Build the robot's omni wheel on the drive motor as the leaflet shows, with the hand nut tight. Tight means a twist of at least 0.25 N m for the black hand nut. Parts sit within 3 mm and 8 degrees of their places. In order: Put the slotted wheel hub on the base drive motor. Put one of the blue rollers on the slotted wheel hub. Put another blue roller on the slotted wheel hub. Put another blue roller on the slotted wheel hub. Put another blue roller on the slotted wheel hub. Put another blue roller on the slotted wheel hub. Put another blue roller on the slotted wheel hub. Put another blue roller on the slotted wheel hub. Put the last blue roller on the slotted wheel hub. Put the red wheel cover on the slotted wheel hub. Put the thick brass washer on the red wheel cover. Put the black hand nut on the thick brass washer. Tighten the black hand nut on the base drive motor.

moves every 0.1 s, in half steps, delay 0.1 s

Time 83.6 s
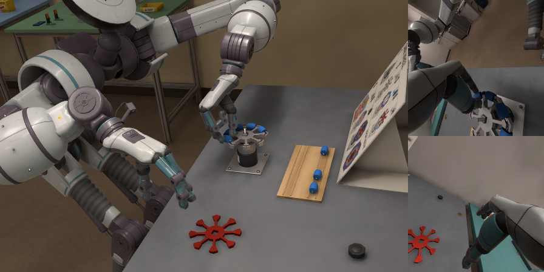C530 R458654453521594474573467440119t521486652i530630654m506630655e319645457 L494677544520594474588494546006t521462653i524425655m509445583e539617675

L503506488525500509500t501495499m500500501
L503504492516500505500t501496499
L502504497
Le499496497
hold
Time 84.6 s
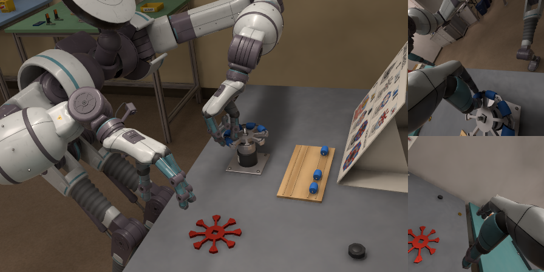C530 R458654453521594474573467440119t521486652i530630654m506630655e319644457 L494678543516598485589493545006t521462653i524425655m509445584e539616668

hold
L500500500
hold
hold
Lt501497499i501503499
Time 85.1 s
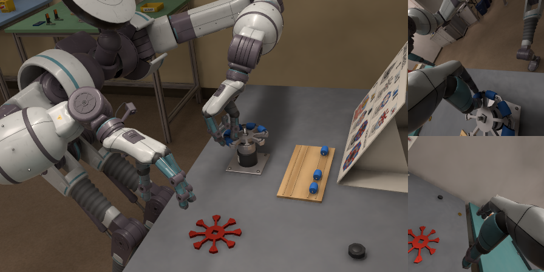C530 R458654453521594474573467440119t521486652i530630654m506630655e319644457 L494678543516598485589493546006t521462653i524425655m509445584e539616668

Lt500499500i500501500
L500500500t500501500i500499500
hold
Lt500501500i500499500
Lt500501500i500499500
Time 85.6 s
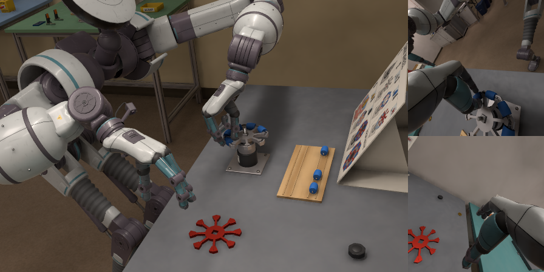C530 R458654453521594474573467440119t521486652i530630654m506630655e319644457 L494678543516598485589493545008t521463653i524424655m509445584e539616668

Lt500503500i499497500
hold
hold
hold
hold
L500494500
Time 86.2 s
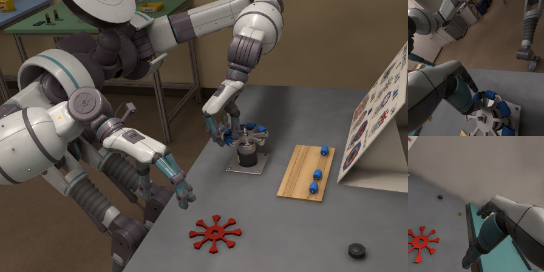C530 R458654453521594474573467440119t521486652i530630654m506630655e319644457 L494678543516598485589493546012t521466653i523421655m509445584e539616668

L500488500
L500480500
L501474498t500501500i500498500m500500502e497484498
L509466486499498502500t500503500i499495500m500500503e496482491
L517462473498494503500t500502500e498486485
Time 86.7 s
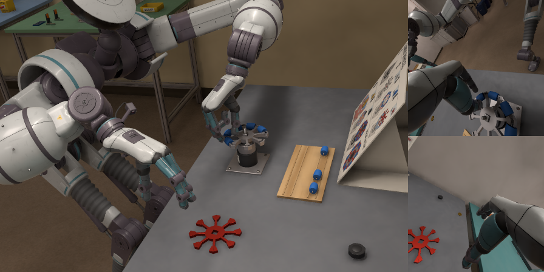C530 R458654453521594474573467440119t521486652i530630654m506630655e319644457 L495671541515598484588494546015t521467653i523418655m509445586e539613667

L526472467497484505500m500500503e499492487
L527486468495476508500i500499500e500500500
L528496470491470511500m500500503e500504512
L527496472489466510500m499500503e498498518
L528500475489464510500e498500518
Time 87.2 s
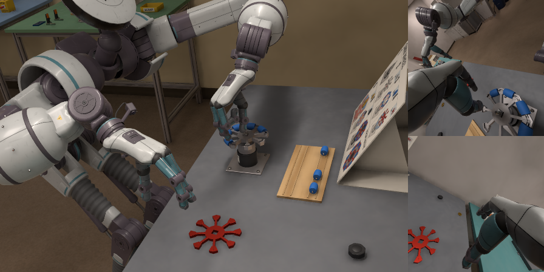C530 R458654453521594474573467440119t521486652i530630654m506630655e319645457 L502668534512598483576502565017t521468653i523416655m509446590e539612668

L528500475489466510500m500500503e497494519
L528502478487466509500e496492521
L527504479487464506500m500500502
L526504481488464504500
L525504483488464504500
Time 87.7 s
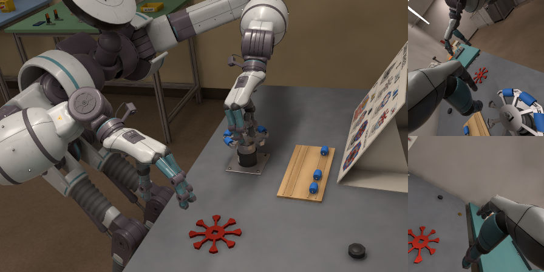C530 R458654453521594474573467440119t521486652i530630654m506630655e319645457 L509669527511597477551514585017t521468653i523416655m509446593e538610672

L527506484488464504500
L527506487488464504500e489464507
L526506488491464504500
L525506487492464502500
L525508487492462502500
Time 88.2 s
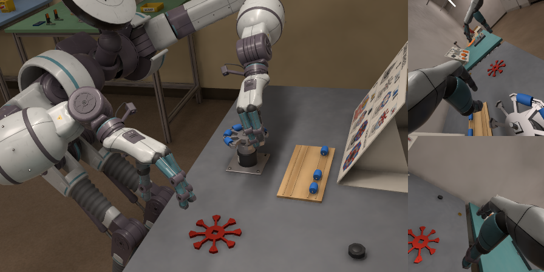C530 R458654453521594474573467440119t521486652i530630654m506630655e319645457 L516670523515595474520523595017t521468653i523416655m508446593e536603672

L526508488492462502500
L528508489493462500500
L528508489494462501500e510528485
L528508489494462501500e507520481
L528508489496464502500e507518478
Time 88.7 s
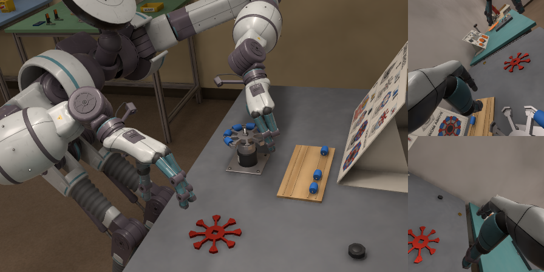C530 R458654453521594474573467440119t521486652i530630654m506630655e320645457 L524672520522594475486528595017t521468653i523416655m508446593e538609669

L528510489497462501500
L530510490499462502500
L530512493498462503500
L531512496500462504500
L531510496500462504500e500498462
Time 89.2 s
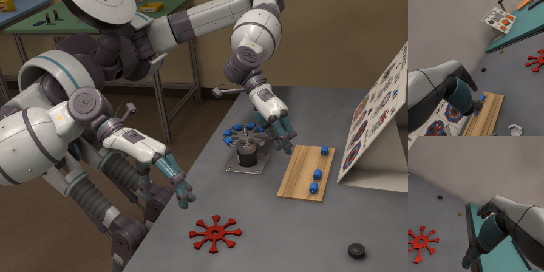C530 R458654453521594474573467440119t521486652i530630654m506630655e320645457 L533675519525595483450528582017t521468653i523416655m508446593e539614661

Re497496501 L532512494501462506500
L533514497501464506500
L534514498500464507500
L535518501500462507500
L536518499500462507500
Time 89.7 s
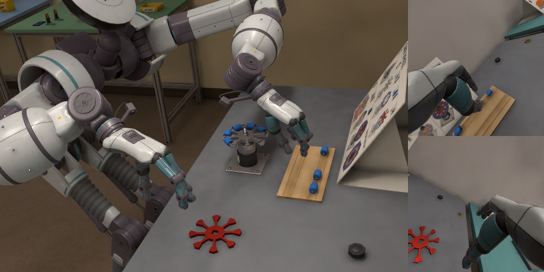C530 R458654453521594474573467440119t521486652i530630654m506630655e320645457 L541679519523597490426524563017t521468653i523416655m508446593e539615652

L535520501499464509500
L536522504498464511500e499508471
L537526505498466511500
L536528506499468509500
L527536505498476506500
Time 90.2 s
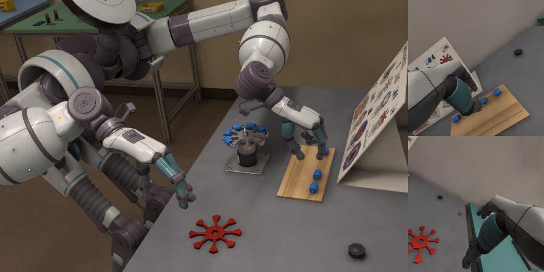C530 R458654453521594474573467440119t521486652i530630654m506630655e319645457 L551686520515599495407516534017t521468653i523416655m508446593e540619646

L519536503499486502500
L511524502
L503510502
hold
hold
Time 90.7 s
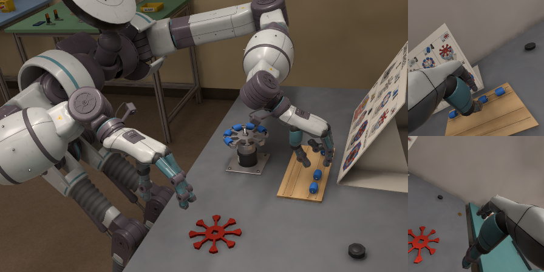C530 R458654453521594474573467440119t521486652i530630654m506630655e319645457 L553691520515599495406516530017t521468653i523416655m508446593e540622644

hold
L501514498e499498497
L500530496
L500538496
L502536497
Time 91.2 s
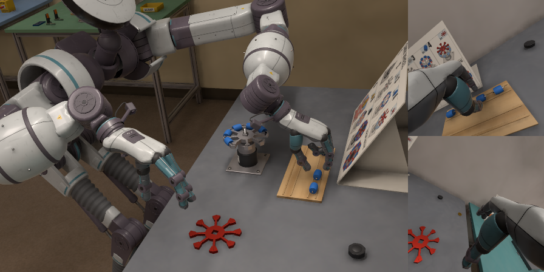C530 R458654453521594474573467440119t521486652i530630654m506630655e319644457 L553696520515599495406516530017t521468653i523416655m508446593e540624643

L503522499
hold
Lt500499500i500502500
Lt500496500i500506500
hold
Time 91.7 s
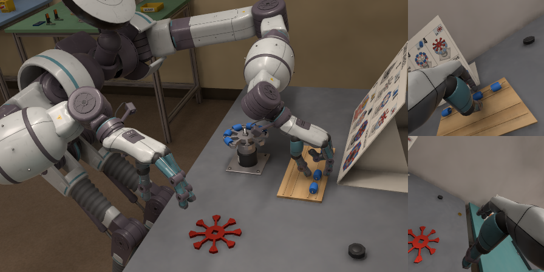C530 R458654453521594474573467440119t521486652i530630654m506630655e319644457 L553698520515599495406516530014t521467653i523418655m508446593e540626643

Li501506500
Lt500497500i501506500
Lt500497500i501506500
Lt500497500i500501499
Lt500501500i500503499
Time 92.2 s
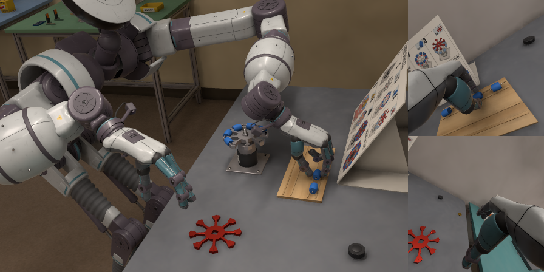C530 R458654453521594474573467440119t521486652i530630654m506630655e319644457 L553698520515599495406516530007t522463653i524425655m508446593e540626643

Lt500497499i501506498m500500499
Lt500494499i501510498m500501496
L498498499t501491498i502511497
L494478501m500500496
L488458504500502500500m500500496e498476506
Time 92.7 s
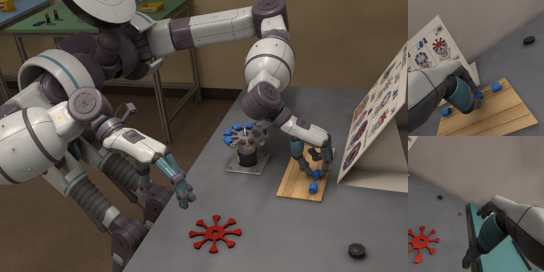C530 R458654453521594474573467440119t521486652i530630654m506630655e319644457 L553697520515599495406516530006t521463653i524427655m508446589e540625643

Re500500500 L480450506499512497500m500500496e498468518
L473458509500522493500m500500496e500474531
L468460513498528489500e500478540
Re500502500 L462468516498532489500t501491498m500500496e502482549
L461468513496534491500e500484552
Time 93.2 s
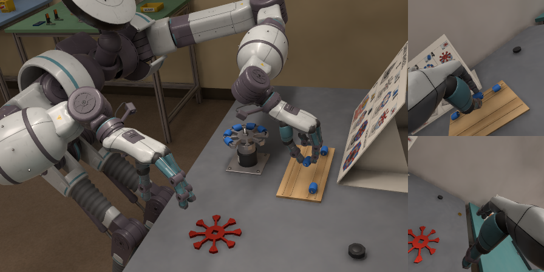C530 R458654453521594474573467440119t521486652i530630654m506630655e319645457 L546686522521597491415523548006t521463653i524427655m509446583e540619652

L461468513498536492500m500500496e502486553
L462476516498536492500e499494554
L464474513497536493500m500499498e497490553
L464474513498538496500
L465476514502538497500
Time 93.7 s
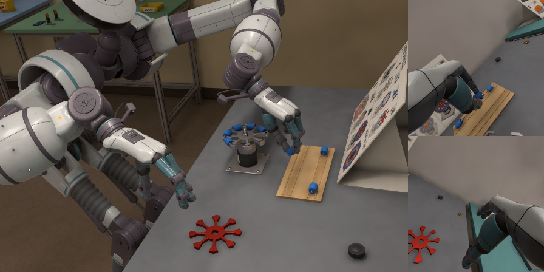C530 R458654453521594474573467440119t521486652i530630654m506630655e319644457 L535678526523595481440529575006t521463653i524427655m509445579e539615665

L465478514504536498500
L466478512504536498500e492478540
L468478510506536499500
L468478510508536498500
L465482511510536499500
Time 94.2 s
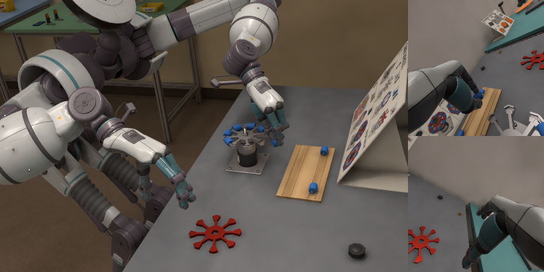C530 R458654453521594474573467440119t521486652i530630654m506630655e319644457 L525672529520596480469526591006t521463653i524427655m509445579e537610674

L463482510513534499500
L463484510515534498500e487456501
L463482510517534496500e487454499
L461484509517532496500e488458493
L459488509518532495500
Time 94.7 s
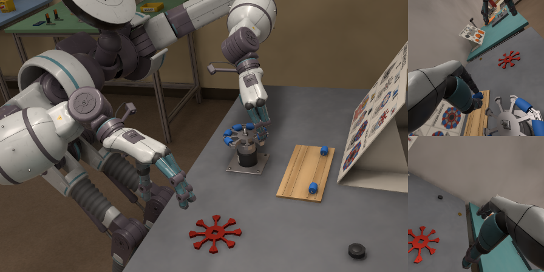C530 R458654453521594474573467440119t521486652i530630654m506630655e319645457 L515668532519597487499514599006t521463653i524427655m509445579e534600675

L458492511519532493500e497486482
L456498513520530491500e505504482
L455506512518530490500e503502476
L456514510515528491500t502490498i501508498m500499500
L464526508511518493500
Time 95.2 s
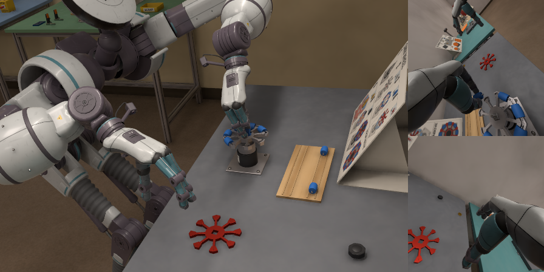C530 R458654453521594474573467440119t521486652i530630654m506630655e320645457 L504669535526597495526498597006t522462653i524426655m509445579e534598670

L474532507507510497500
L488524504
L497508501502502501500
L500500500
hold
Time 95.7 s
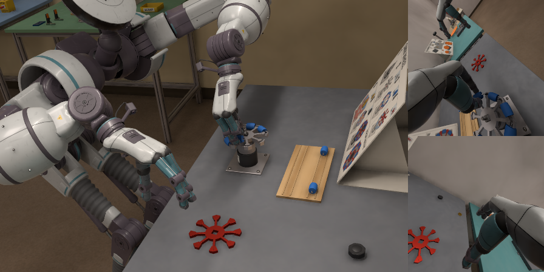C530 R458654453521594474573467440119t521486652i530630654m506630655e319645457 L502673536526596497529495596006t522462653i524426655m509444579e535599668

hold
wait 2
L503506499498498499500
L503510499499498497500
L501510498
L498508499
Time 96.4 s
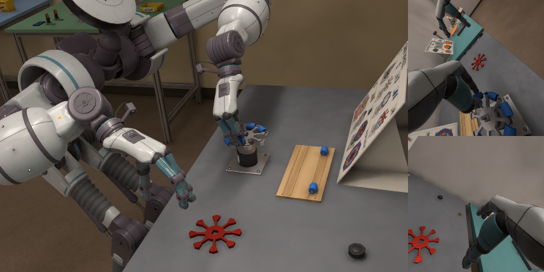C530 R458654453521594474573467440119t521486652i530630654m506630655e319645457 L502674536527596497528495596006t522462653i524426655m509444579e535600667

L496506502
L495504504
L497504501501500506500
L501506498504500512500e501502498
L507508497507500519500
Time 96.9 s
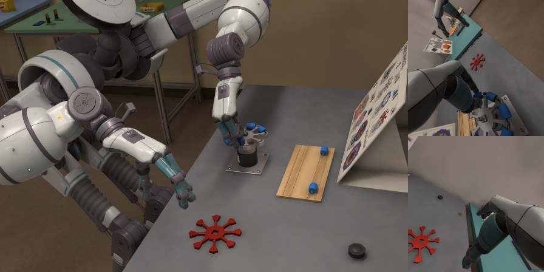C530 R458654453521594474573467440119t521486652i530630654m506630655e319645457 L501676536522598499529495596006t522462653i524426655m509444579e536601667

L510506495509500523500
L512508496510500525500
L512508496510500525500
L509506496507500516500
L504504498
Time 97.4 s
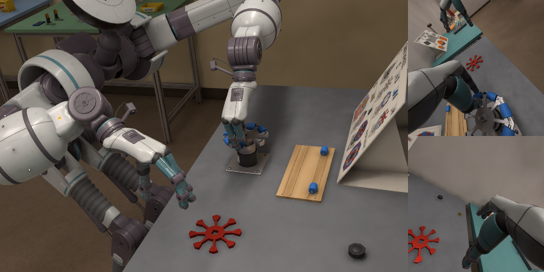C530 R458654453521594474573467440119t521486652i530630654m506630655e319644457 L503678535504600506530493595006t522462653i524426655m509444579e538607666

hold
hold
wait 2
Lt500496499i500505499
Lt501500500i500501500
Lt500501500i500499500
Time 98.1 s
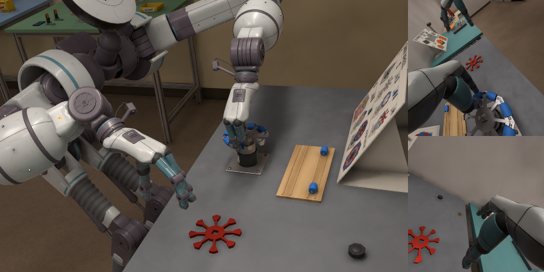C530 R458654453521594474573467440119t521486652i530630654m506630655e319644457 L503678535504600506530493595007t522462653i524425656m509444579e538607666

Lt500501500
Lt500501500i500499500
Lt500501500i500499500
Lt500504500i500496500
hold
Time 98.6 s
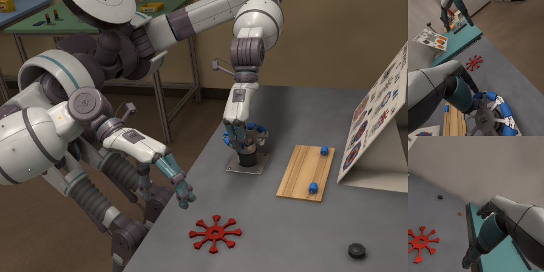C530 R458654453521594474573467440119t521486652i530630654m506630655e319644457 L503678535504600506530493595010t522464653i524423656m509444579e538607666

hold
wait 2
Lt500502500
L500498500
L500492500
L500484500
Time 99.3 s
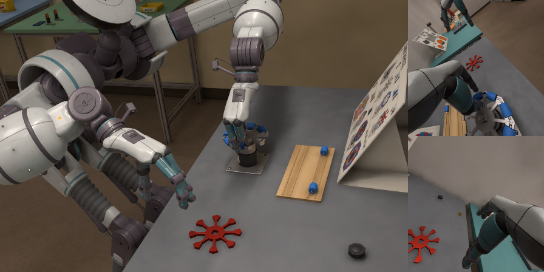C530 R458654453521594474573467440119t521486652i530630654m506630655e319644457 L503677535504600506530493595015t522468653i524420656m509444579e538607666

L500476500t500499500i500499499m500501504e496486502
L510468504500498500500t500502500i499496499m500500507e495484508
L528464508499496502500t500501500m500500507e495490518
L543470511494492501500t499500500m500499505
L548482514486482500500m500500503
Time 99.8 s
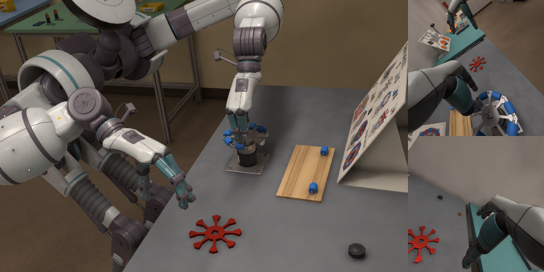C530 R458654453521594474573467440119t521486652i530630654m506630655e319644457 L509669537503600503525496597018t522468653i523416655m509444587e536605670

L550494515482474498500m500500503
L548498514481472497500m500500503
L545500514479470496500m500500503e490504557
L544500513479468496500e488498556
L542498512480468494500m500500502
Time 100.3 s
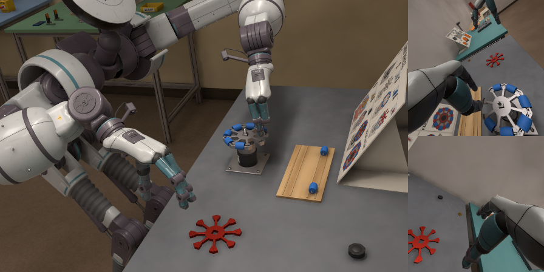C530 R458654453521594474573467440119t521486652i530630654m506630655e319644457 L522669540507599486498514599017t521468653i523416655m509445591e534606685

L542500512481468493500m500501502
L542504512483468494500
L540504511484466495500
L540504511487466494500
L541504510490466494500e502520508
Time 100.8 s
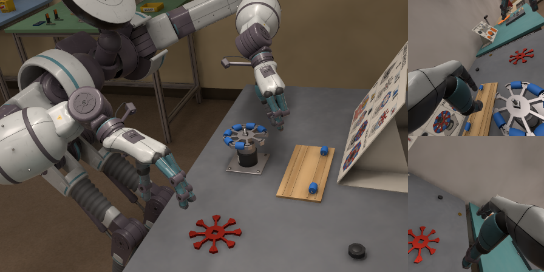C530 R458654453521594474573467440119t521486652i530630654m506630655e319644457 L534669543518596476469528591017t521468653i523416655m509446593e534612693

L542506508492464495500e504518500
L542506508492462497500e506518494
L544506509494462498500e507518488
L546510510497462501500e508510484
L547512508498462503500e508504477
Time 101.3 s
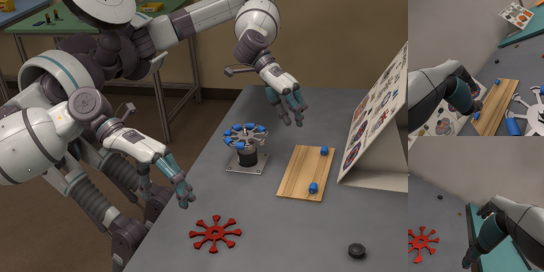C530 R458654453521594474573467440119t521486652i530630654m506630655e319645457 L545671545525594478444533576017t521468653i523416655m509446593e535616691

L547516508500464507500
L547520508501464510500
L547522508499464513500
L545528507499466513500
L545534507499466516500e508508477
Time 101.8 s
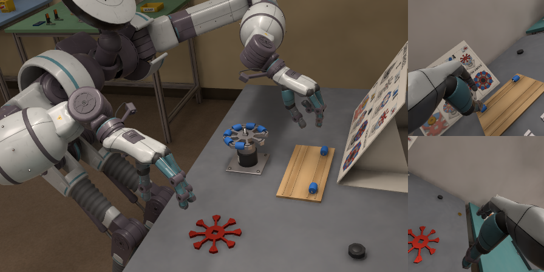C530 R458654453521594474573467440119t521486652i530630654m506630655e319645457 L558677548520597484417525550017t521468653i523416655m509446593e537619686

L541540507498468518500e507508474
L535548505497470517500e507514478
L526552504497476512500e507526481
L517550503498484506500e506526490
L508536503501492503500
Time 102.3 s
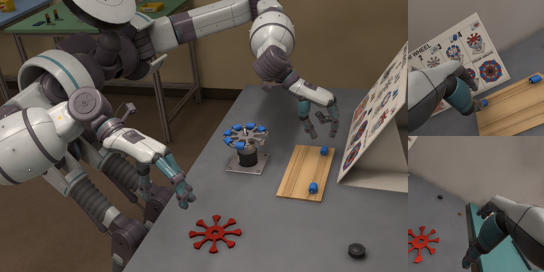C530 R458654453521594474573467440119t521486652i530630654m506630655e319645457 L565689549512598485406516531017t521468653i523416655m509446593e539624681

L502518501
hold
hold
hold
hold
L498514499
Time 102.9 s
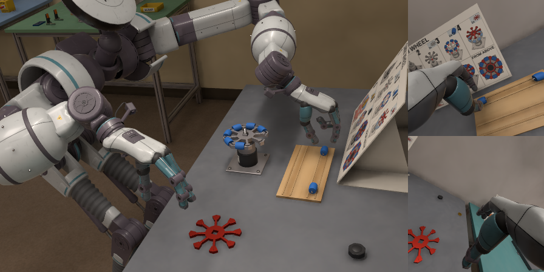C530 R458654453521594474573467440119t521486652i530630654m506630655e320645457 L565691549512598486406515530017t521468653i523416655m509446593e539625680

L497530498
L498538499
L501534498e502516497
L500522500e500506496
hold
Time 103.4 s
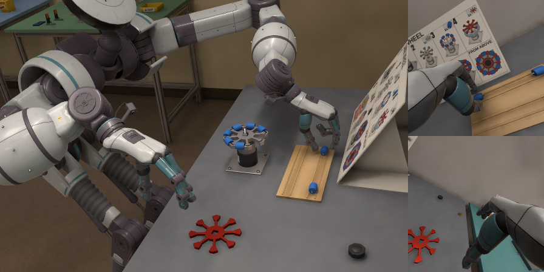C530 R458654453521594474573467440119t521486652i530630654m506630655e319644457 L565698549511598486406515530017t521468653i523416655m509446593e539628679

hold
Lt500499500i500501500
Lt500496500i500504500
hold
Lt500496500i500505500
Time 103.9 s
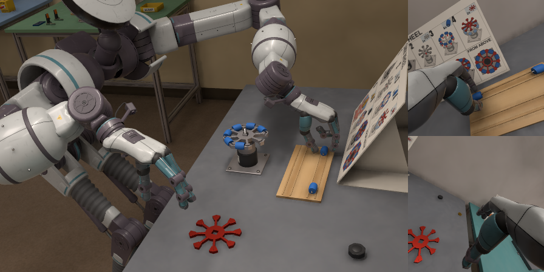C530 R458654453521594474573467440119t521486652i530630654m506630655e319644457 L564699549511598486406515530012t522465653i523419655m509446593e539628679

Lt500496500i501505500
Lt500496500i501505500
Lt500496500i501505500
Lt500500499i500501500
Lt500497499i500504499m500500499
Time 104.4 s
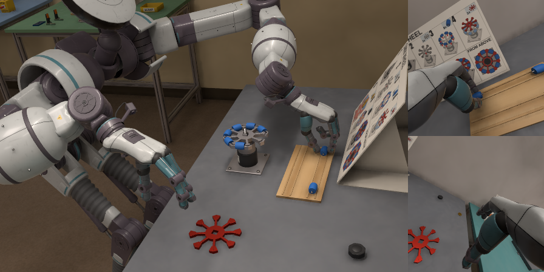C530 R458654453521594474573467440119t521486652i530630654m506630655e319644457 L564699549512598486406515530006t522461653i524423655m509446593e539628679

Lt501493498i501508497m500501496
L498496499t501491498i501509497
L494478498m500500496
L488456497498502499500t500491498m500500496
L471444494497510493500m500500496e496474507
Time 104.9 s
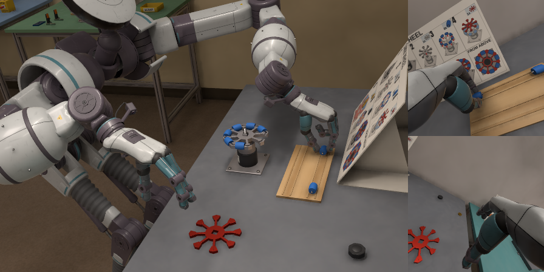C530 R458654453521594474573467440119t521486652i530630654m506630655e319644457 L563694549512598485406516531005t522461653i524425654m509446587e539627680

L454442490499518487500t501491498m500500496e495470511
L439444488499524483500e495474511
L431444485499530483500m500500496e495474511
L430452484501534487500e494474510
L432454483505534492500m500500497
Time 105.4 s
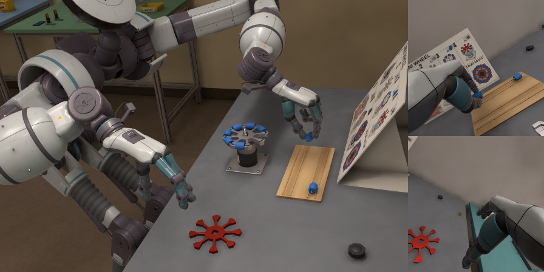C530 R458654453521594474573467440119t521486652i530630654m506630655e319645457 L550681545521596481417528548005t521460653i524424654m509446582e538619682

L432458483511534498500m500499498
L434462482515532502500
L437468479520530506500m500498498
L442472480525528506500e495448464
L442478480526524507500e494444454
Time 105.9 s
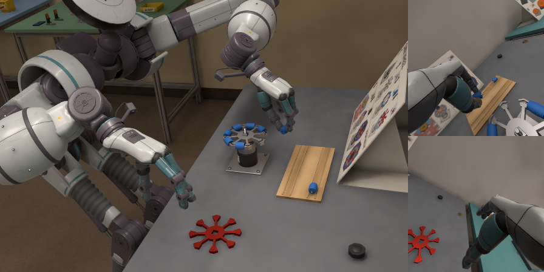C530 R458654453521594474573467440119t521486652i530630654m506630655e319645457 L532671541517598488435520573006t521460653i524424654m509444579e537609677

L439482480526522507500
L437494479527522505500
L440504479526520504500
L453520485519512503500
L469532490512506503500e500494462
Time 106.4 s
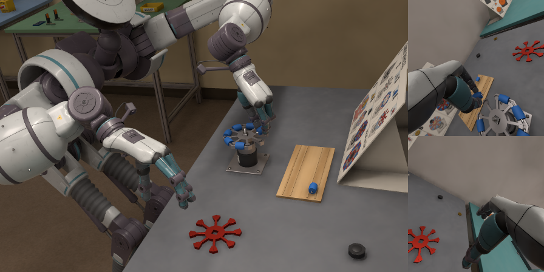C530 R458654453521594474573467440119t521486652i530630654m506630655e319645457 L516669536512599509451499587006t521460653i524424654m509444578e536600662

L485524498
L496508500
hold
hold
hold
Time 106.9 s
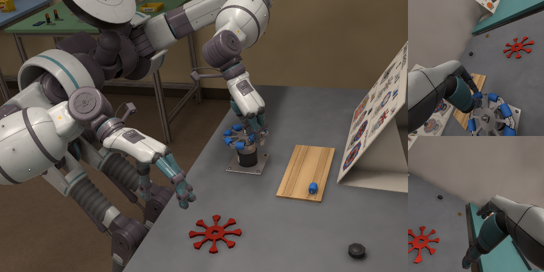C530 R458654453521594474573467440119t521486652i530630654m506630655e319644457 L513673536511599512452495588006t521460653i524424654m509444578e536600660

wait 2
L502506501
L501512503499498497500
L501512503
L500508500
L497506498
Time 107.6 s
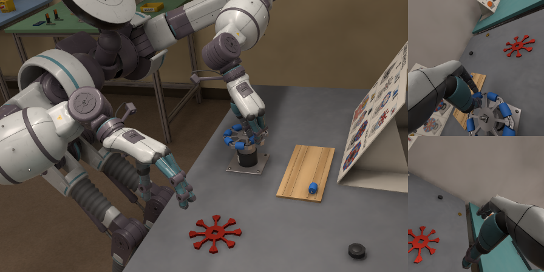C530 R458654453521594474573467440119t521486652i530630654m506630655e319644457 L513675536512599512451496587006t521460653i524424654m509444578e536601659

L494504498
L496504500498500506500
L502506501495500511500
L508508503491500518500
L511508505490500524500
